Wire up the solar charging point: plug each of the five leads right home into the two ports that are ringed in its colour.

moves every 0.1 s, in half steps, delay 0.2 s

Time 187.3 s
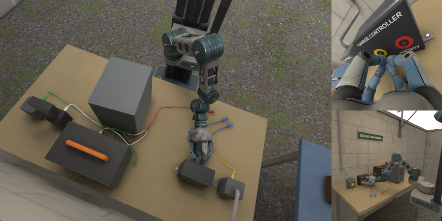C565 R563718289505537407494593537003t500487654i513500654m500508652r487500654e553632381

Rr503500498
hold
hold
hold
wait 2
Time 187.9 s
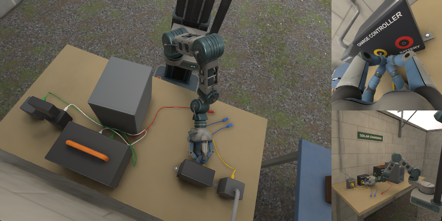C565 R563718289505537407494593537002t500487654i513500653m500508652r487500654e553632381

Rm500502499r503500498
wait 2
Rm500501500
Ri496500499m500500501r505500499
hold
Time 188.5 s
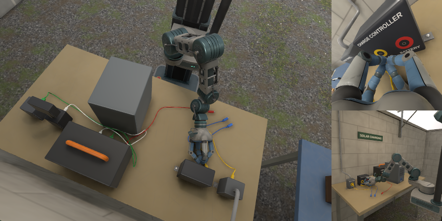C565 R563718288505537407494593537003t500487654i513500653m500508651r487500653e553632381

Rr505500498
R502504500i496500498m500500499
R506498499
R510492498
R512486499
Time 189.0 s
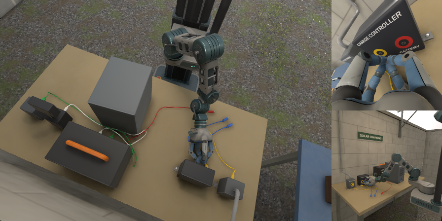C565 R563718289505537407494593537003t500487654i513500654m500509653r487500654e554632381

R512484499
R510484500t500496504i507500504m500510505r491500504
R505490497t500498504i504500504m500508505r494500504
R500496492t500500502
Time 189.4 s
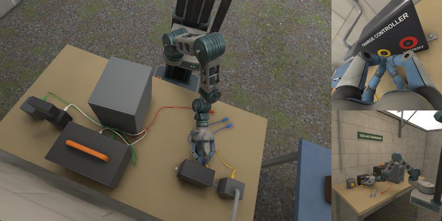C565 R565716288505536407494593536004t500487654i513500654m500510652r488500654e554631382

R497500488t500504500i499500501m500501501r500500501
R495500489t500506500i496500500m500498501r502500500
R495500489i496500500r503500500
R496500491t500505500i496500500m500502500r503500500
